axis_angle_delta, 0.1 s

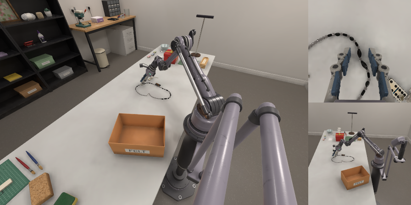R 544 -309 32, 48 31 -82, 53 -85 -1, 40. Camera 39 408 640, 34 -63 -70, -88 -48 0

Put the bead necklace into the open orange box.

position: 0.5 0.3 -1.3; rotation: -0.04 0.03 1.00 0.3
